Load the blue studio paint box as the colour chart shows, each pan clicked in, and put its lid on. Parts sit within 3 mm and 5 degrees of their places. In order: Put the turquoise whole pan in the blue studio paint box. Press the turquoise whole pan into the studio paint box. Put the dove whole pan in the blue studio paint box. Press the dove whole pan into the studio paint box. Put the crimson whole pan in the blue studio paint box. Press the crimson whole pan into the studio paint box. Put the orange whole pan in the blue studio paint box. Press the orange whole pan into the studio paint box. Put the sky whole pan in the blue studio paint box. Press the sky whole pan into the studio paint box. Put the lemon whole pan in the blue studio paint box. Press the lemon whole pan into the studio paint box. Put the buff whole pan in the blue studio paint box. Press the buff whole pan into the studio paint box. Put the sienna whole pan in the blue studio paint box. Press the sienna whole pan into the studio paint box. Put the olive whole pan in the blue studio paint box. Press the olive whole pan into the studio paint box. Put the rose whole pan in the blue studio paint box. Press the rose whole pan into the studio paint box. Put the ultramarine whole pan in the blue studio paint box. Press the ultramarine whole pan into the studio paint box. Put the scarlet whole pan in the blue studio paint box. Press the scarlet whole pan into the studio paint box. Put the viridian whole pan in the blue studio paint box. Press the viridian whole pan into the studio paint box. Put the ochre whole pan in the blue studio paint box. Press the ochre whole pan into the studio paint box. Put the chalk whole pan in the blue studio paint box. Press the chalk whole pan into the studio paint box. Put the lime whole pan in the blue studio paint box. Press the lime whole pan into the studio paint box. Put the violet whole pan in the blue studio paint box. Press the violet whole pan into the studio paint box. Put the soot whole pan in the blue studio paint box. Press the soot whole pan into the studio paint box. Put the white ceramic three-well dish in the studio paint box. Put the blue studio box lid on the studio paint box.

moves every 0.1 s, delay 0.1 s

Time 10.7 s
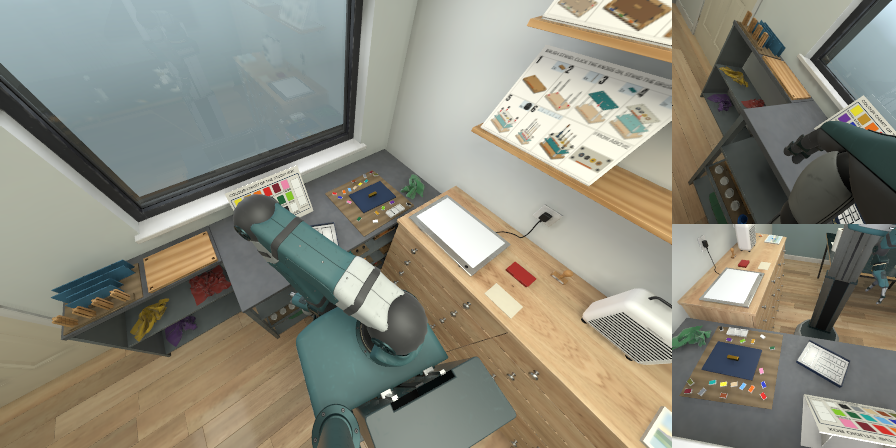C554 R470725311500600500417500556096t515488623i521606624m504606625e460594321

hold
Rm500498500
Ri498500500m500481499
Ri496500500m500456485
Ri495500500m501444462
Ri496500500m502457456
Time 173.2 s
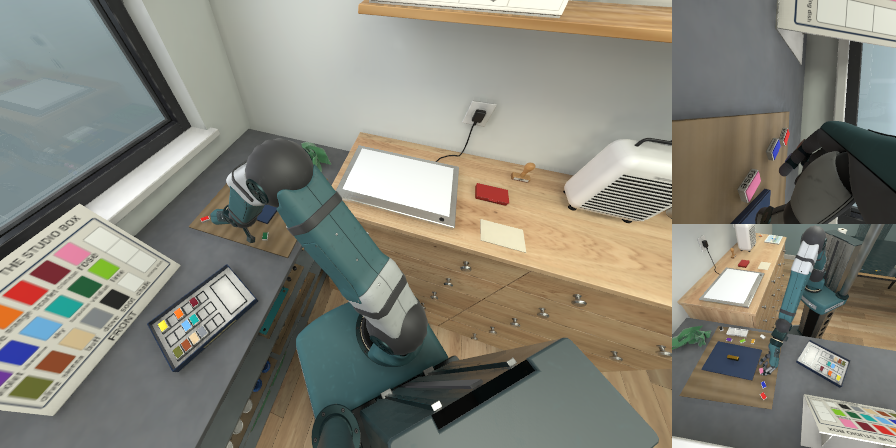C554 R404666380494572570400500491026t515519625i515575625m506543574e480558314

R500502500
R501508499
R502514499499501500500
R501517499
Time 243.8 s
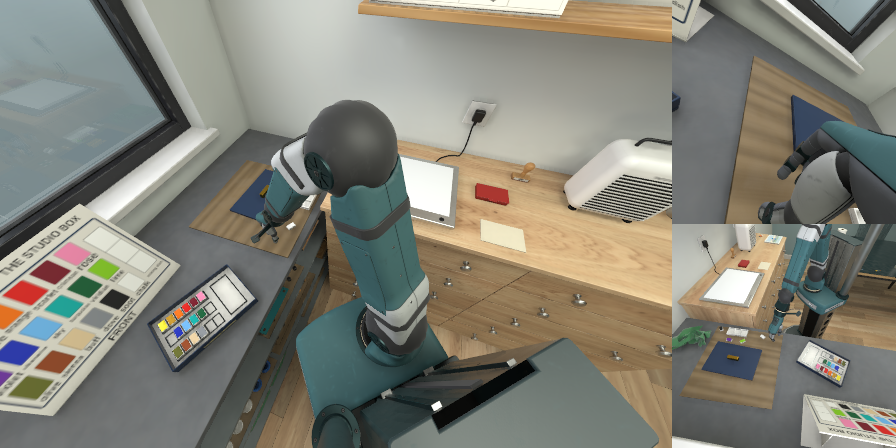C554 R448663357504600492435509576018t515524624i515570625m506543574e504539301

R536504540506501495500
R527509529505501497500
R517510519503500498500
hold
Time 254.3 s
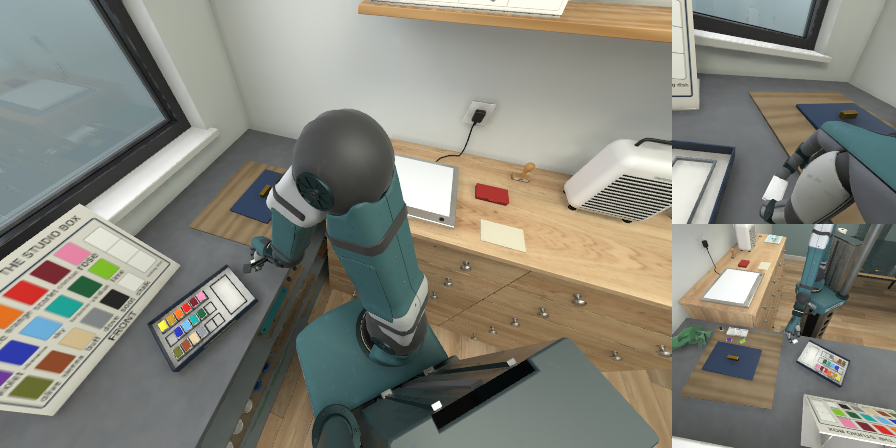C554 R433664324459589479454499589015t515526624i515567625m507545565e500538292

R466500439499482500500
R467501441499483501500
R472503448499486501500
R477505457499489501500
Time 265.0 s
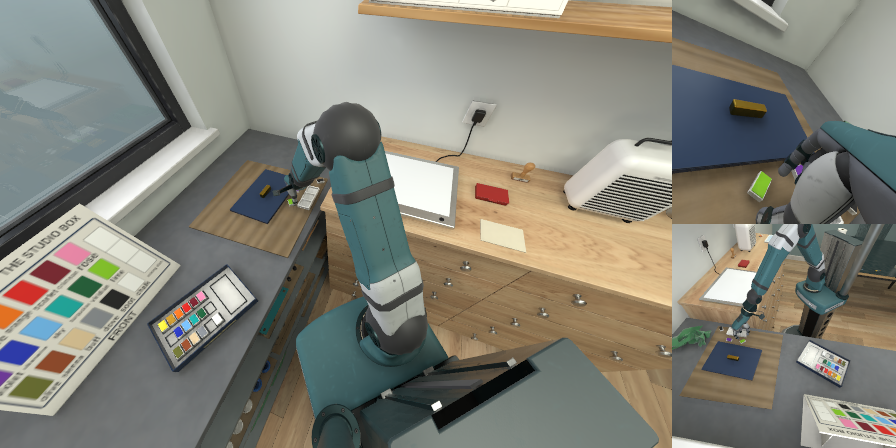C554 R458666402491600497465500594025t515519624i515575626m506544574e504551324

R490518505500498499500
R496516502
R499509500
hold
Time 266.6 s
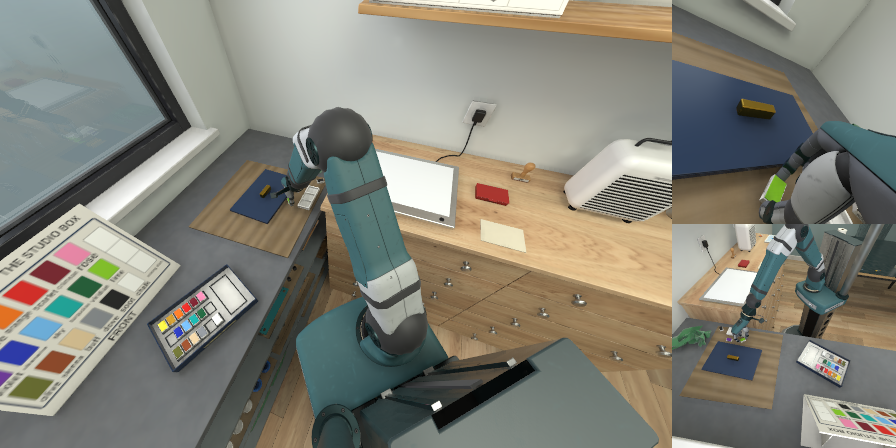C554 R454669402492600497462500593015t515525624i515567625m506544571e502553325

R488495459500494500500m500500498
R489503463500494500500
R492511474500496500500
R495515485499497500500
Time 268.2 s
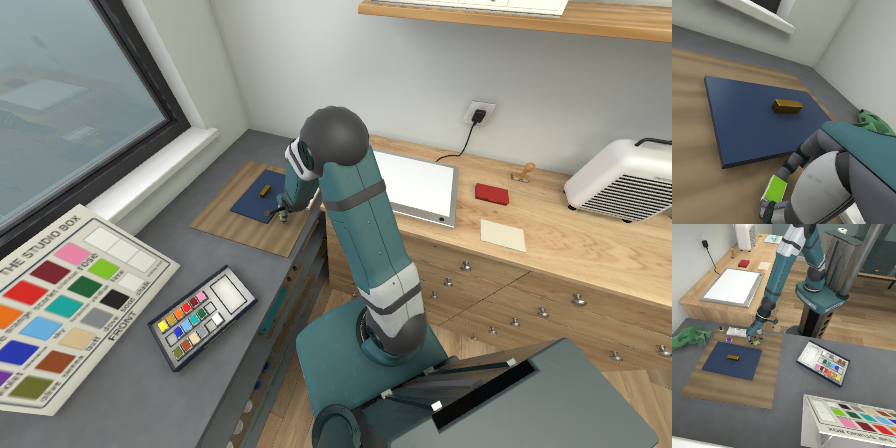C554 R449673384472596494478500598016t515524624i516566625m507544569e500550320

R505502499498521521500m500500502
R502502500499509510500
R500501501500498497500
R499501501500494494500
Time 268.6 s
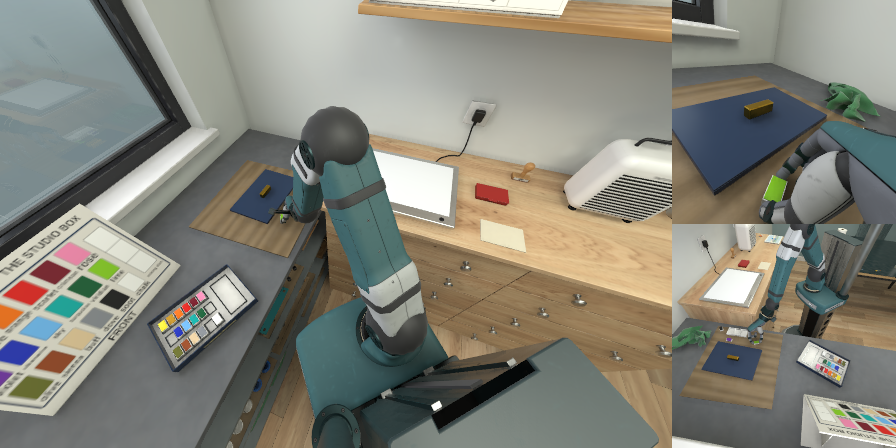C554 R450674384452588500500500600015t515525624i515567626m507543571e500551321

hold
Rt499502500
Rm500500501
Rt498504499i500497499
Rt499507498i501494498m500500499
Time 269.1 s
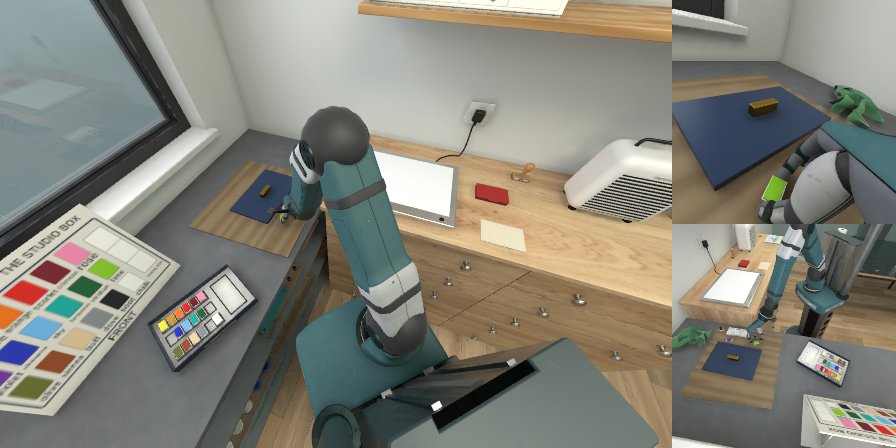C554 R449674384456590498496500600015t516525625i515567626m507543572e500551321

R500500500m500500497
R500494500i501494499
R501488500i500495499m500500497
R501483500m500500497
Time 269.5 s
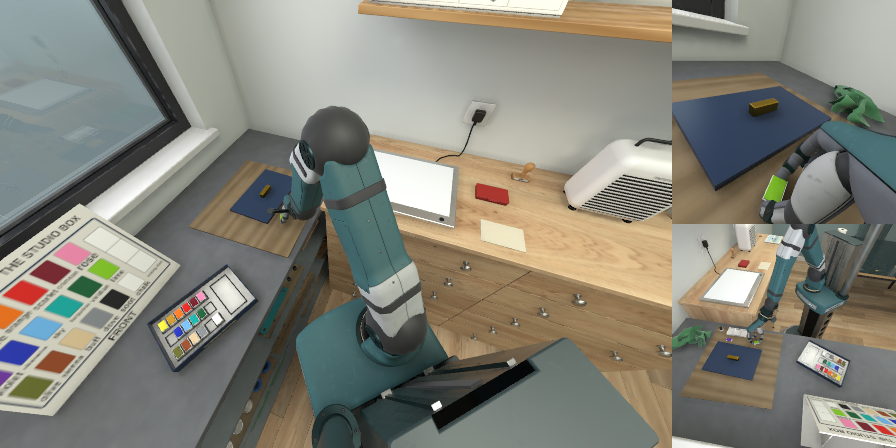C554 R450672384456590498496500600014t515526624i516566625m507543569e501549319

R500484500500500500500
R500489500i501494499m500501498
R500496500
Rm500501499
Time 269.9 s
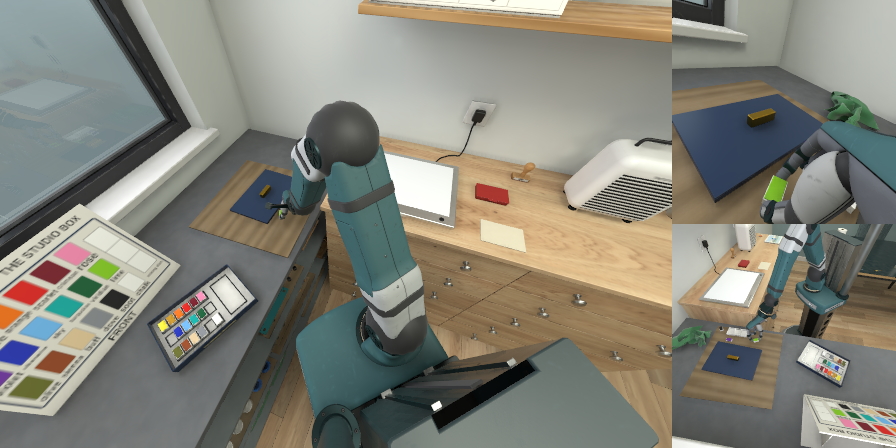C554 R450667384456590498496500600014t515526624i515567625m507544566e502547317

Ri501493499
R499499499m500500499
R495494491500498500500t501506499i501493498
R490490481500496500500
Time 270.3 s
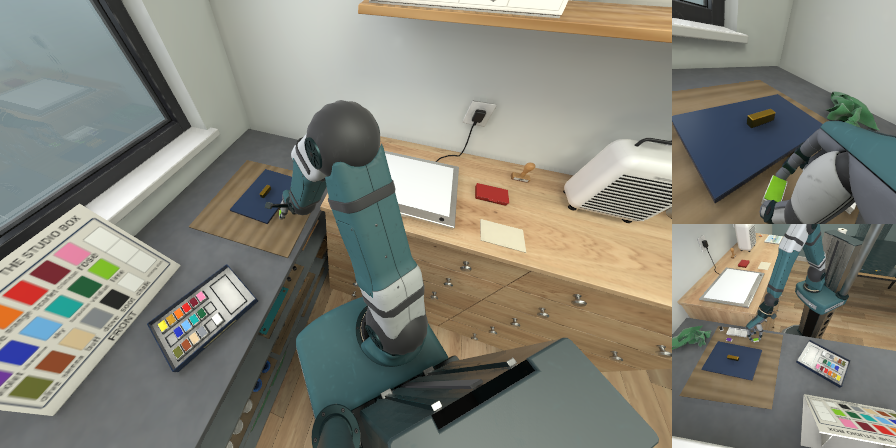C554 R450667384456590498496500600015t514526624i515566626m507545565e503547317

R483491466500493500500
R476495453500490501500
R471499445500488501500
R468500441500486501500
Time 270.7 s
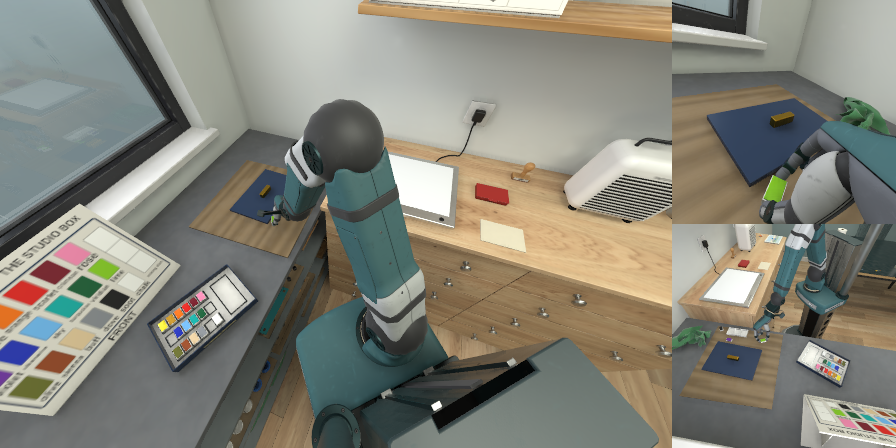C554 R443664372456590494486500599015t515525624i516566625m507544565e502543310

R467500440499486501500
R467500439499485501500
R467500439499485501500
R467500438499484501500
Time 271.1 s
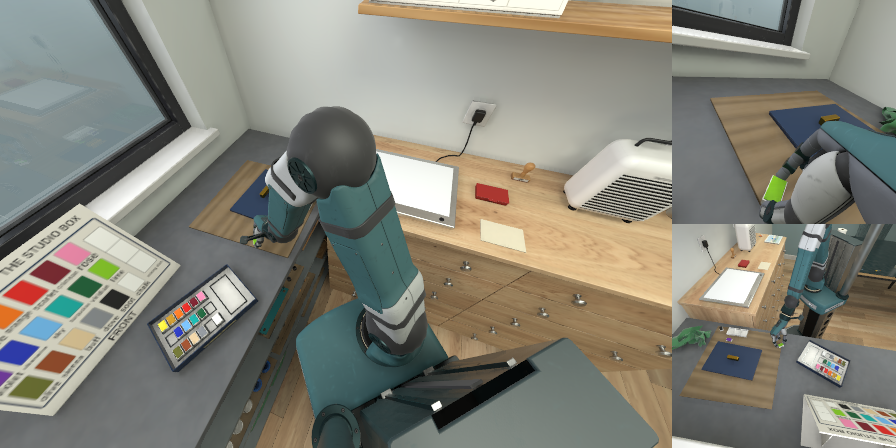C554 R430664345458589485465499594015t515525624i516566625m507544565e498541300

R467500438499484501500
R467500438499484501500
R467500438499485501500
R468501439499485501500
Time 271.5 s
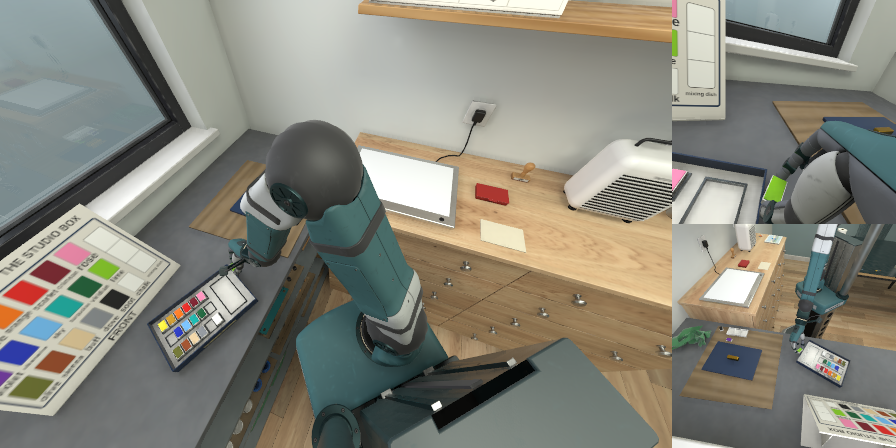C554 R417664322461589476446500584015t515525624i516566625m507544565e493541292

R472502447499487501500
R478505457499490501500
R485511470499493501500
R490516481499496500500
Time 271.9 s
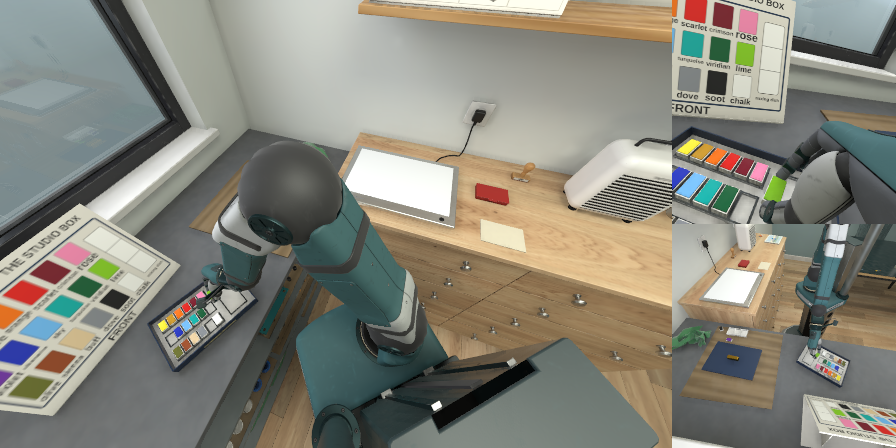C554 R408665304465589470434500575015t515525624i516566625m507544565e489543288

R495512490499498500500
R498505495
R500500498
hold
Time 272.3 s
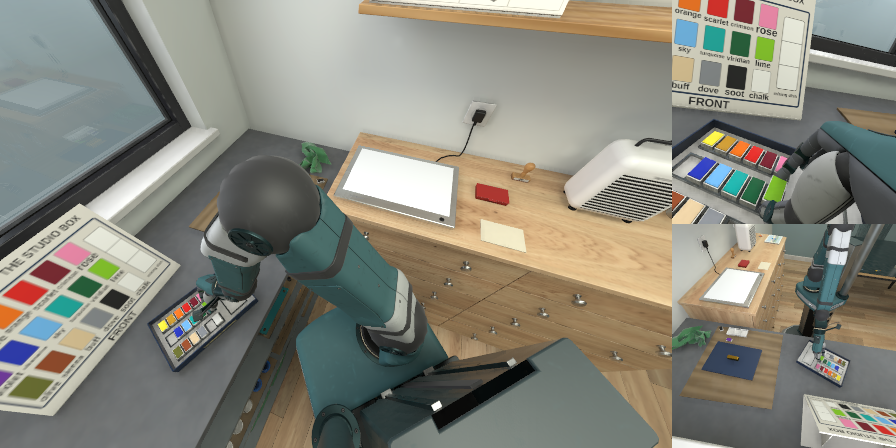C554 R406669299466588468431500573015t515525624i516566625m507544565e484546288

R500500500
R500504499501499499500
R500509499501498499500
R499510499501498499500
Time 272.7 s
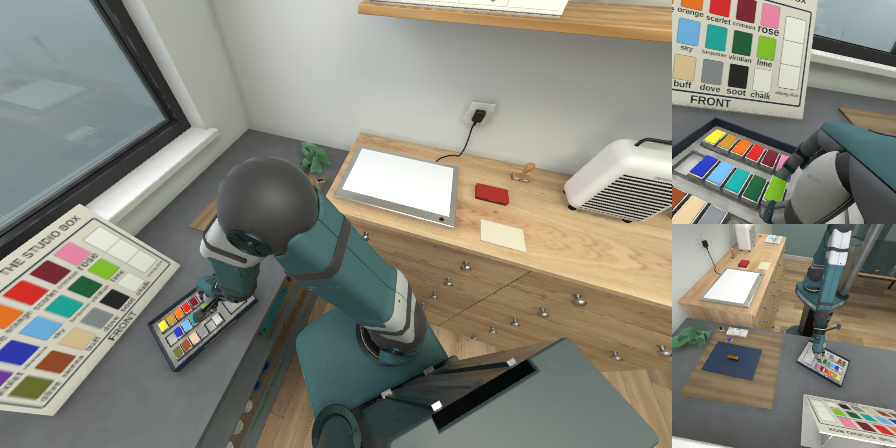C554 R406671299467589468430500572015t515525624i516566625m507544565e482547288

R500508500
hold
hold
hold
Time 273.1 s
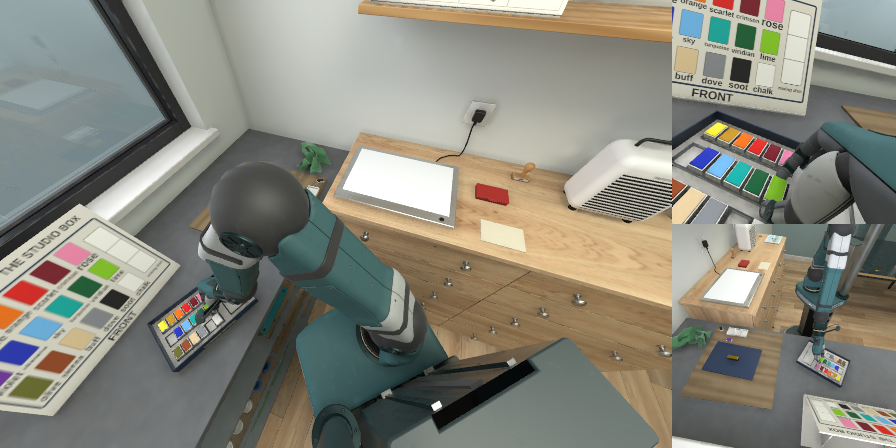C554 R406673299467589468430500571015t515526624i516566625m507544565e481548288

Rt500503499i500497499
Rt499500500i500499500
Rt500498500i500502500
Rt500497500i500502500
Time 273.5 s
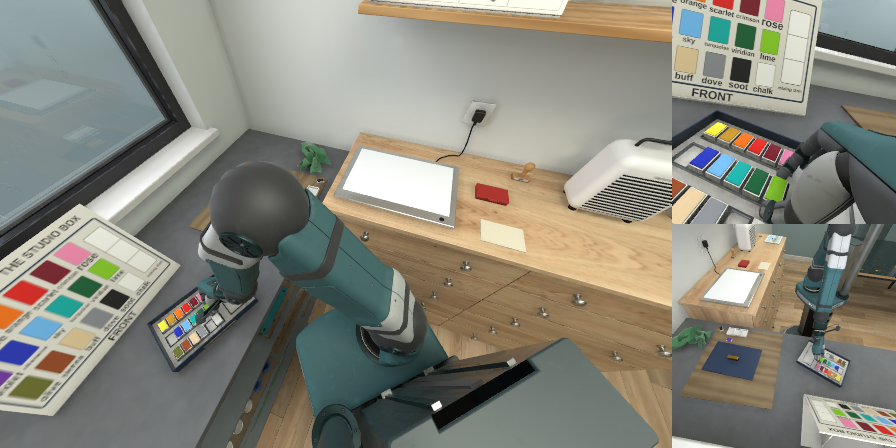C554 R406673299467589468430500571016t515525624i515568625m507544565e481548288

Ri500502500
Rt500499500
R500499500
hold
R501494499500500499500t500499500
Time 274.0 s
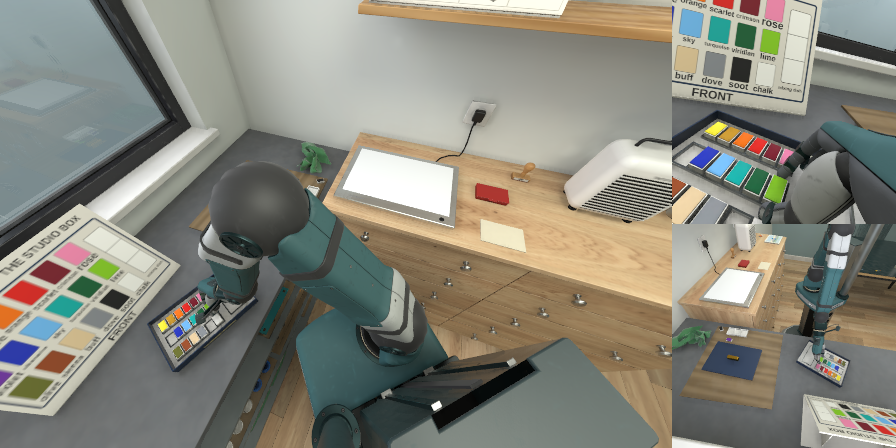C554 R406673299468589468430500571018t515523624i515570625m507544565e481548288

R502487498499500497500i500501500m500500501
R505484494498499492500m500500502
R510488490497497486500m500499503
R510496490497497485500m500499505
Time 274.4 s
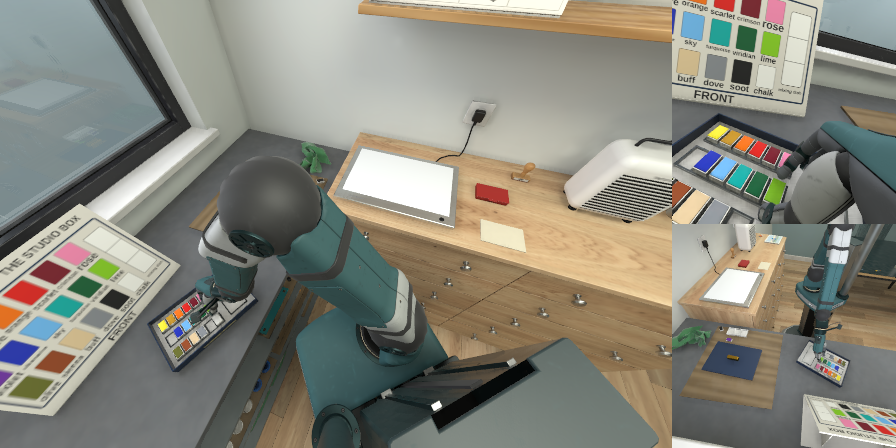C554 R407668297475591466429507570020t515523624i515570625m507544566e487543286

R505503495m500500505
R500507499m499500505
R499508500m499500504
R500509500
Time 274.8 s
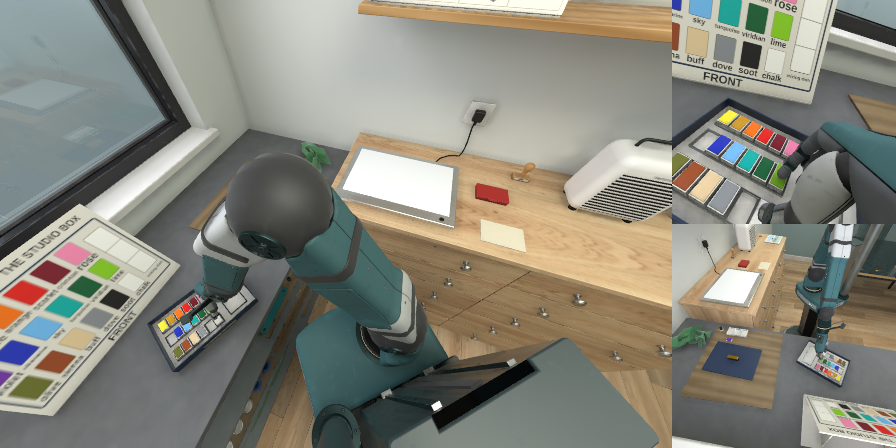C554 R410669295485592464429515569019t515523624i516569625m506544572e486544286

R500511500i499503500
R499511499i499504501
Ri498506502
Ri498509502
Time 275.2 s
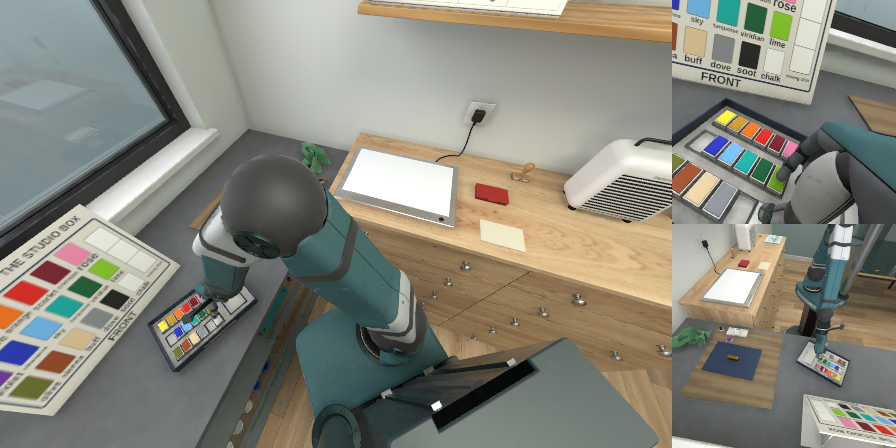C554 R409670296484592465429514569017t515523624i516565623m506543574e485544286

R502509497499500498500i498510503
Ri498512503
R502503498i497513503
R503491500499501498500i497514502
R507483512499504499500t500496500i497519501
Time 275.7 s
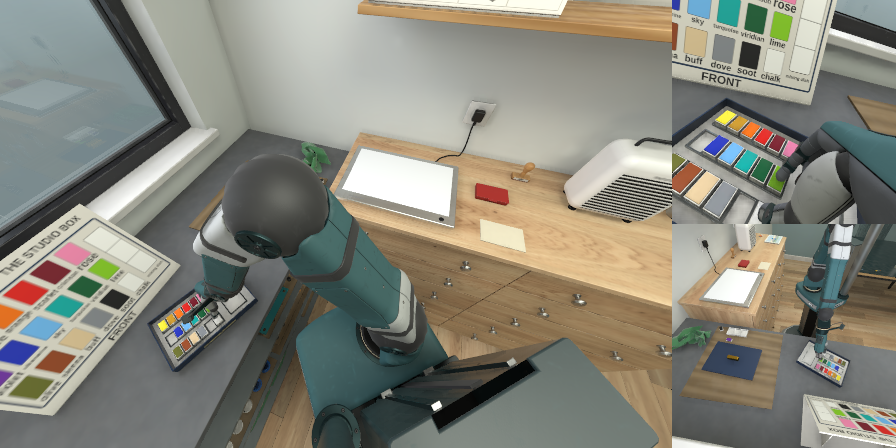C554 R409669296484592465429514569018t515523624i516568625m506543574e486544286

R514482530499509501500i499510500
R521488546499514503500i501499499
R525494556500517504500i501493499
R527498562500518504500
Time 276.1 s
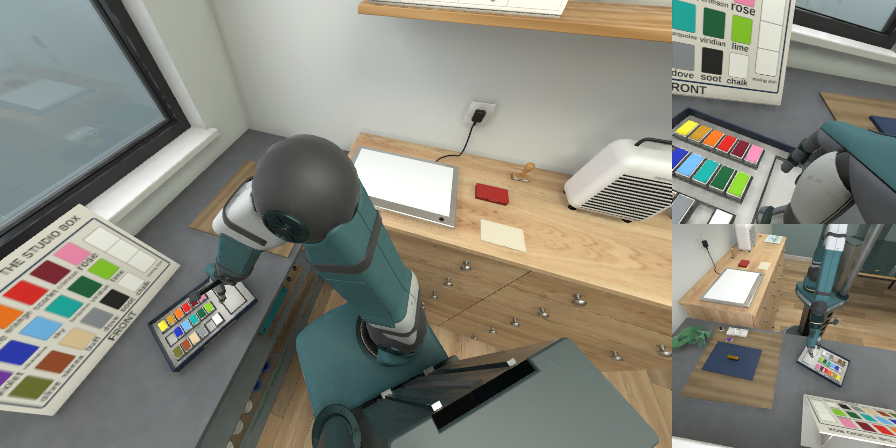C554 R417663312475591467442513580027t515519624i515579625m506543574e495540290

R529499564501518503500
R530500565501518503500
R530500565501518504500
R530501565502518504500
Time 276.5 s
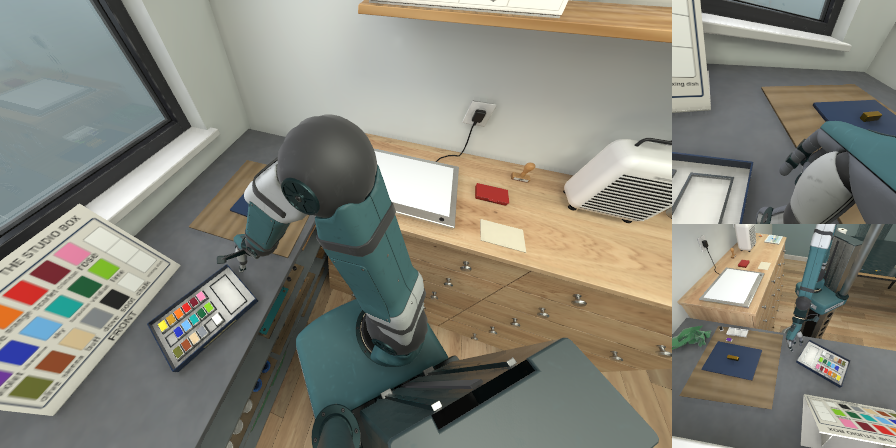C554 R426663334465590474460511591026t515519624i515576625m506543574e498540295

R530501565502518504500
R530501566502517503500
R531501565502517503500
R531500565503516503500
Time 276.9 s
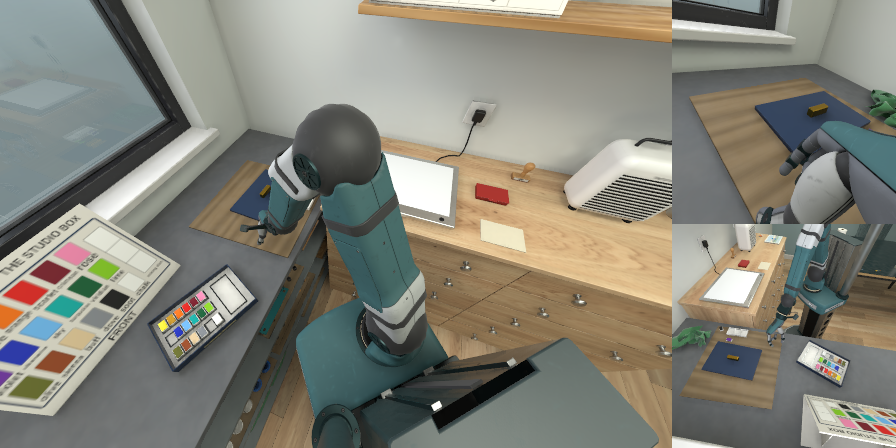C554 R436663359456588485483508598026t515519624i515576625m506543574e500541304

R531500564503515503500
R530500565503515503500
R530501565503514504500
R531501564504514504500
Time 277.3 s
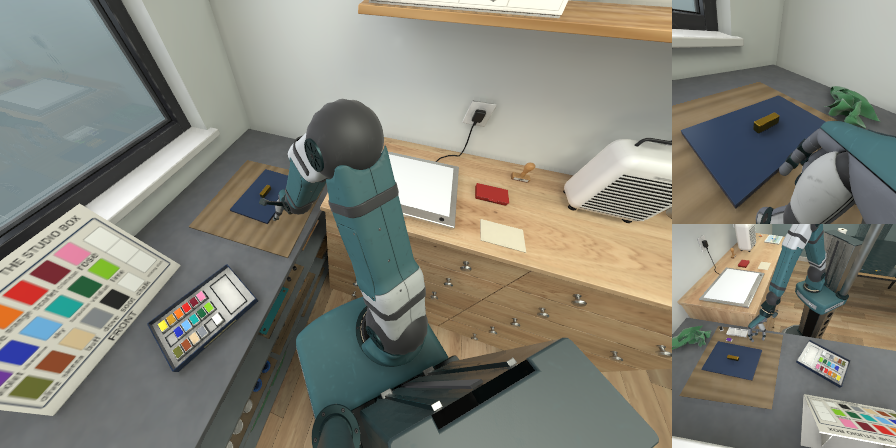C554 R447663384450586497504505600026t515519624i515576625m506543574e503545314

R531501564504513503500
R528501559503511503500
R525502552503509502500
R520505541503507502500
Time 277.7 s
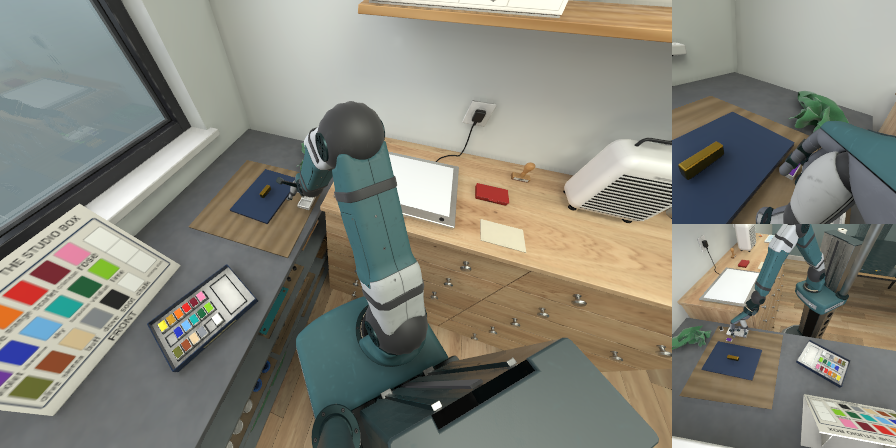C554 R458664408446584509520502598026t515519624i515576625m506543574e506551324

R515510529502505502500
R510511517501503501500
R506506508
hold
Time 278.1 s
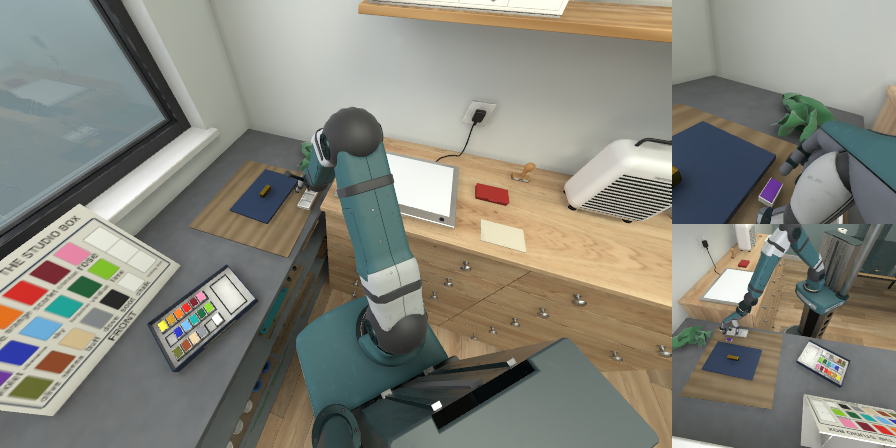C554 R463667419446583514526501597026t515519624i515576625m506543574e507556331

R501500500501500500500
hold
hold
R496506506
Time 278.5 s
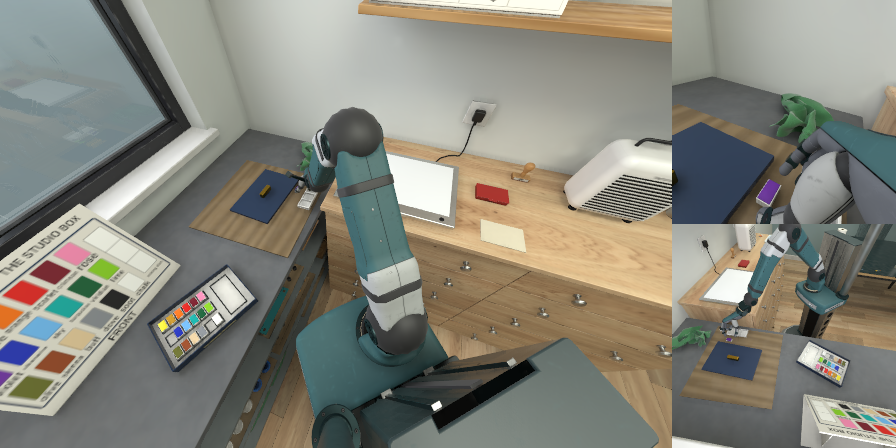C554 R463667419446583515526500597026t515519624i515576625m506543574e507557332

R493512511500499499500
R494517510
R498516504
R500509500500500500500
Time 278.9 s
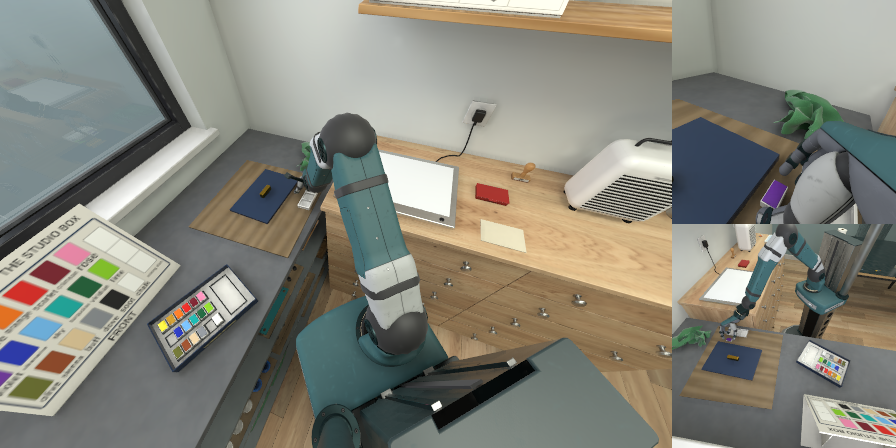C554 R461672422446583514525500597026t515519624i515576625m506543574e505560335

hold
R500500500
Rt500505500i500494500
Rt500501500i500498500
Rt500505500i501495500m500500498
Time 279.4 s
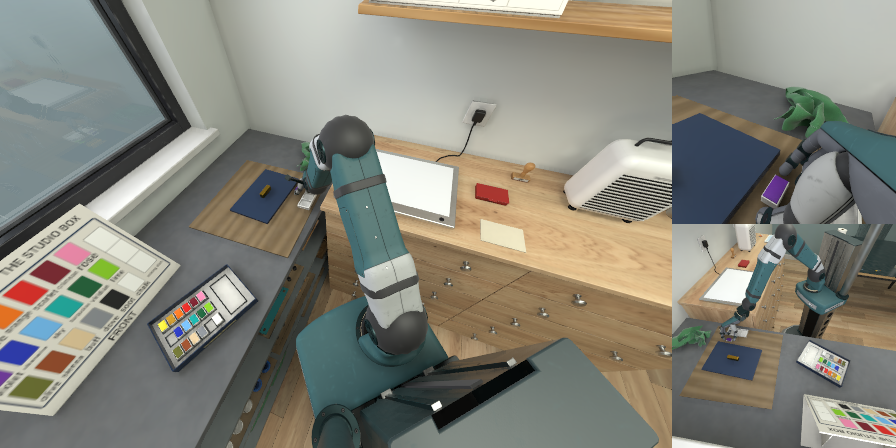C554 R461674422446583514525500597025t515519624i515575625m506543574e505562337

Rt500506499i501494499m501500497
hold
Rt500505499i500495499m500500497
Rt500504500i500497500m500500497
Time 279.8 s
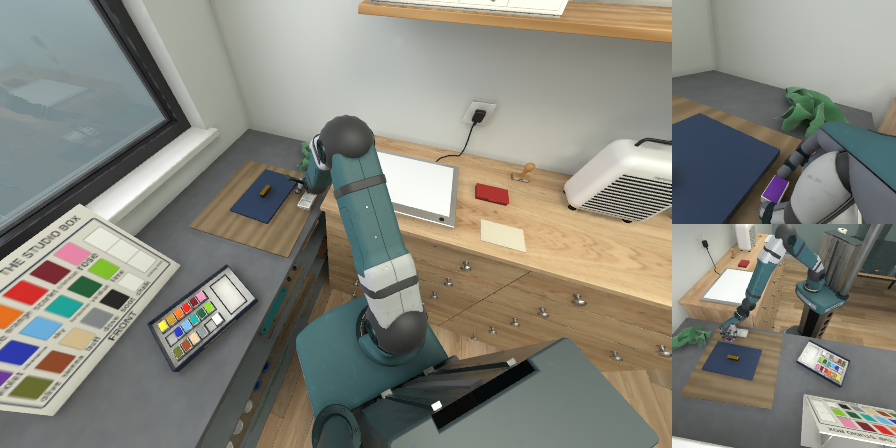C554 R461674422446583514525500597016t515525623i516569624m507543571e505562337

Ri500497500m500500497
R500499500i500496500m500500497
R500494500t500505499i500495499m500500497
R500487500
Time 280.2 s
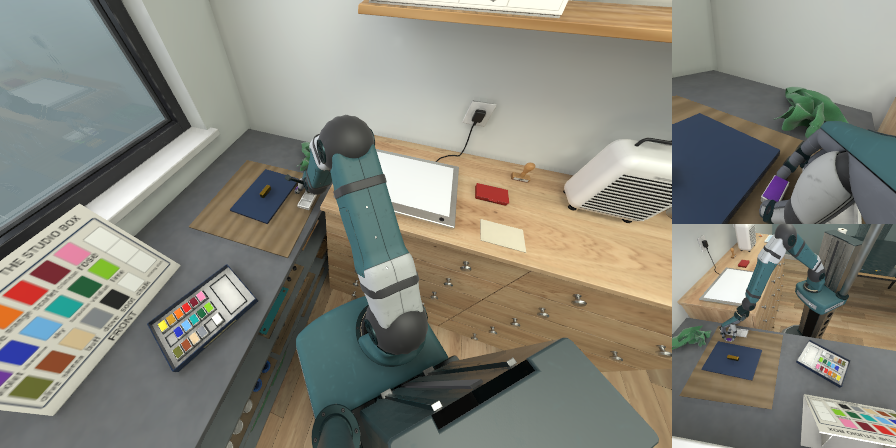C554 R461673422446583514525500597015t515526624i515568625m507543567e505562336

R500483500i501494499m500501498
R500483500t501505499
R500490500
R500496500
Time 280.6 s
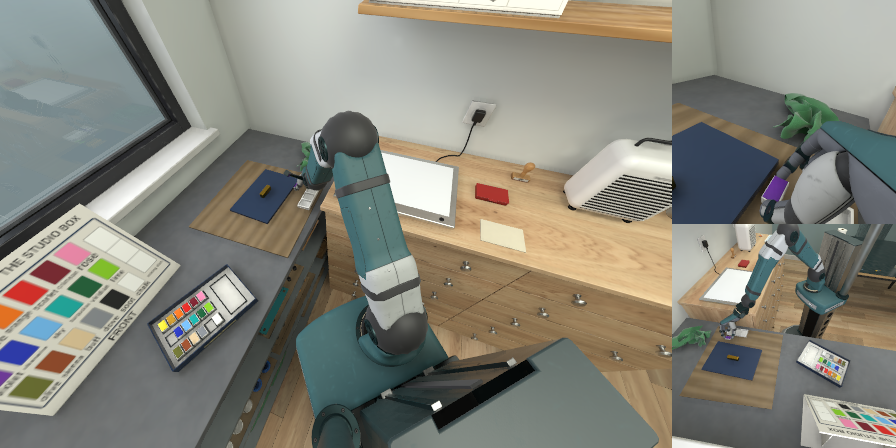C554 R461668422446583514525500597015t515526624i515568625m506544565e506559334

hold
hold
R495495490500498500500
R488490478500496500500
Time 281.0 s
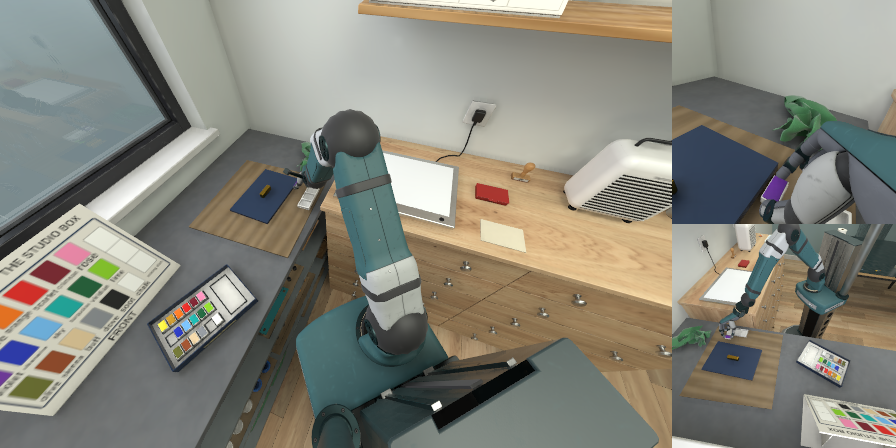C554 R461667422446583514525500597015t515526624i516567625m506544565e506558333

R480491461500493499500
R473496448500491499500
R468499440499489499500
R466499437499488500500
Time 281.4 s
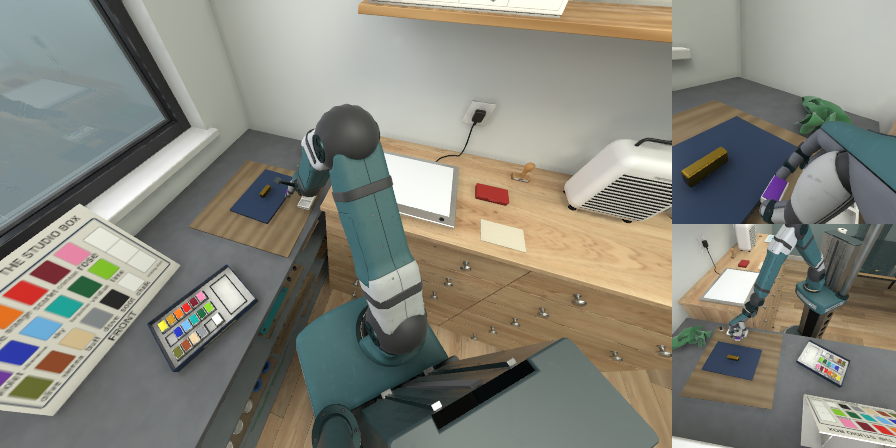C554 R452664405446584509515499599015t515526624i516567625m506544565e504552326

R466500436500487500500
R465500436500487500500
R464500436499486499500
R464500435499485499500
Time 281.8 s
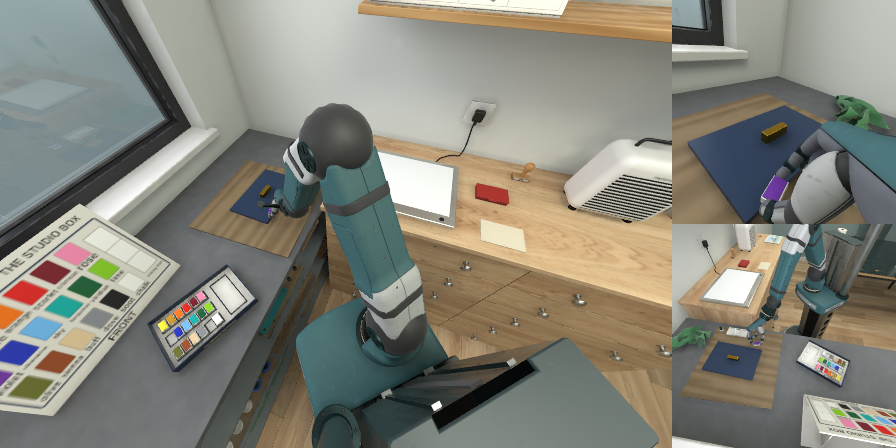C554 R438664377446584498495499600015t515526624i516567625m506544565e499546313

R464500435500485500500
R464500435500484500500
R464501434499484499500
R463500434499484499500
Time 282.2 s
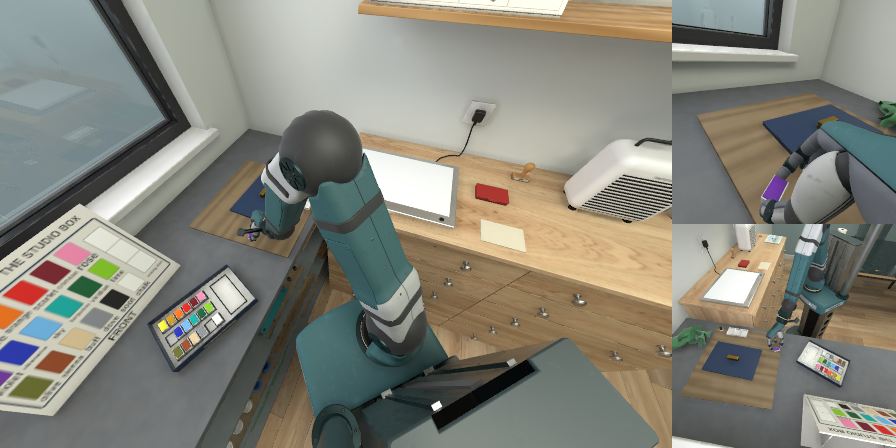C554 R425664351449585486473499596015t515526624i516567625m506544565e495544304

R463500434500483500500
R464499434500483500500
R464500434500483500500
R463499433499483500500
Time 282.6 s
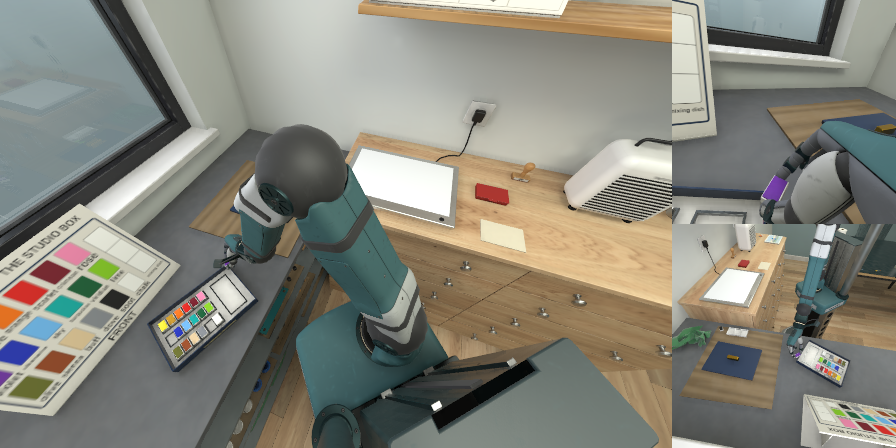C554 R411664326454585475452499588015t515526624i516567625m506544565e490544296

R463500433499483500500
R464500433500484500500
R465500433500484500500
R466501434500485500500
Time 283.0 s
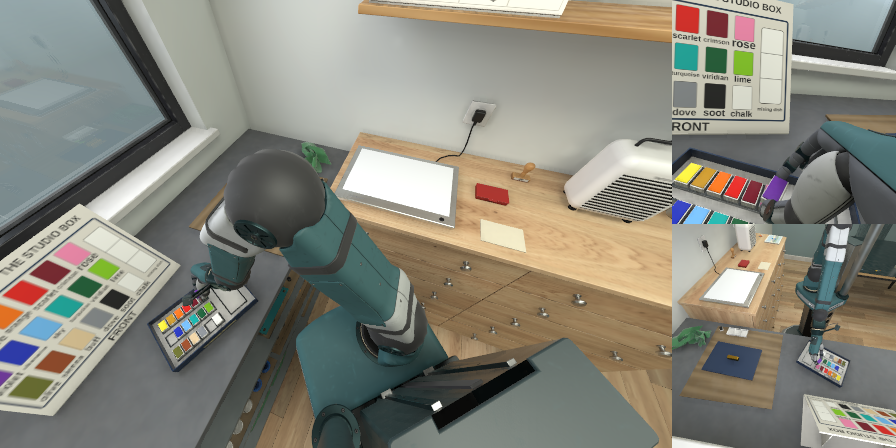C554 R399664303460586467435500576015t515526624i516567625m506544565e485545289

R470502442500487500500
R475505452500490500500
R483511466500493500500
R490516478500496500500
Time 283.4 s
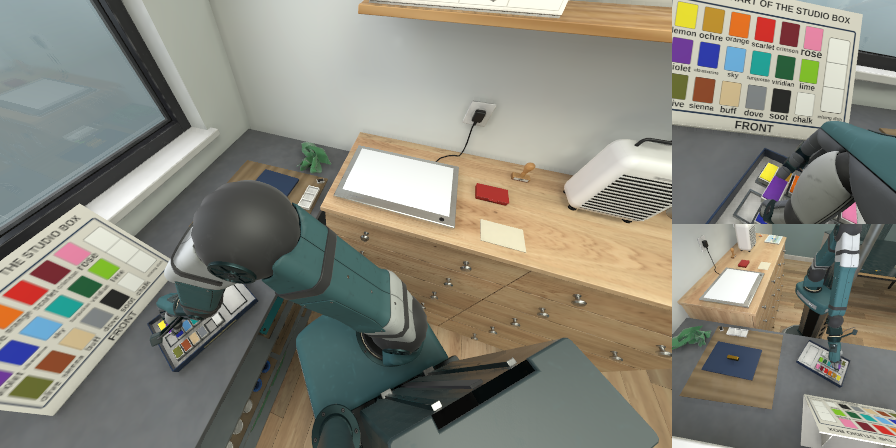C554 R388665282467586461423500564015t515526624i516567625m506544565e479548282

R495512489
hold
R500500498500500500500
hold
